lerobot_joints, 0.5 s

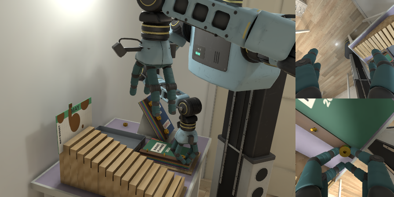R joints 26 36 -107 124 16 -83 -69, 114 -81 59, 0 0 -100, -99 15 0, 18, tips 18 -17 130, 19 18 131, -19 8 127, -19 -7 127. L joints 98 58 -80 115 -79 104 -31, 415 218 443, 0 0 -100, 0 -100 0, 112, tips 19 66 131, 19 -66 131, -19 -66 131, -19 66 131. Torso joints 852. Base. Camera 681 778 663, -39 -86 -33, -92 40 6
{"right_j1.pos": 26.0, "right_j2.pos": 35.9, "right_j3.pos": -106.7, "right_j4.pos": 123.9, "right_j5.pos": 15.6, "right_j6.pos": -83.4, "right_j7.pos": -69.1, "right_grip.pos": 16, "right_thumb_x.pos": 18.4, "right_thumb_y.pos": -16.8, "right_thumb_z.pos": 130.5, "right_index_x.pos": 18.6, "right_index_y.pos": 17.6, "right_index_z.pos": 130.8, "right_middle_x.pos": -18.6, "right_middle_y.pos": 7.8, "right_middle_z.pos": 127.3, "right_ring_x.pos": -18.6, "right_ring_y.pos": -6.5, "right_ring_z.pos": 127.3, "left_j1.pos": 98.1, "left_j2.pos": 58.2, "left_j3.pos": -79.8, "left_j4.pos": 115.1, "left_j5.pos": -78.7, "left_j6.pos": 103.5, "left_j7.pos": -31.4, "left_grip.pos": 100, "left_thumb_x.pos": 18.6, "left_thumb_y.pos": 66.1, "left_thumb_z.pos": 131.0, "left_index_x.pos": 18.6, "left_index_y.pos": -66.1, "left_index_z.pos": 131.0, "left_middle_x.pos": -18.6, "left_middle_y.pos": -66.1, "left_middle_z.pos": 131.0, "left_ring_x.pos": -18.6, "left_ring_y.pos": 66.1, "left_ring_z.pos": 131.0, "t1.pos": 851.6, "forward.pos": 0.0, "left.pos": 0.0, "turn_left.pos": 0.0}

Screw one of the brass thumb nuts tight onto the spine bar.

{"right_j1.pos": 7.3, "right_j2.pos": 41.0, "right_j3.pos": -86.3, "right_j4.pos": 125.0, "right_j5.pos": 9.5, "right_j6.pos": -84.3, "right_j7.pos": -13.3, "right_grip.pos": 3, "right_thumb_x.pos": 18.3, "right_thumb_y.pos": -9.7, "right_thumb_z.pos": 127.9, "right_index_x.pos": 18.6, "right_index_y.pos": 5.0, "right_index_z.pos": 126.2, "right_middle_x.pos": -18.6, "right_middle_y.pos": 6.4, "right_middle_z.pos": 126.8, "right_ring_x.pos": -18.6, "right_ring_y.pos": -5.0, "right_ring_z.pos": 126.8, "left_j1.pos": 98.0, "left_j2.pos": 58.3, "left_j3.pos": -79.9, "left_j4.pos": 115.0, "left_j5.pos": -78.7, "left_j6.pos": 103.5, "left_j7.pos": -31.5, "left_grip.pos": 100, "left_thumb_x.pos": 18.6, "left_thumb_y.pos": 66.1, "left_thumb_z.pos": 131.0, "left_index_x.pos": 18.6, "left_index_y.pos": -66.1, "left_index_z.pos": 131.0, "left_middle_x.pos": -18.6, "left_middle_y.pos": -66.1, "left_middle_z.pos": 131.0, "left_ring_x.pos": -18.6, "left_ring_y.pos": 66.2, "left_ring_z.pos": 131.0, "t1.pos": 851.6, "forward.pos": 0.0, "left.pos": 0.2, "turn_left.pos": 0.0}
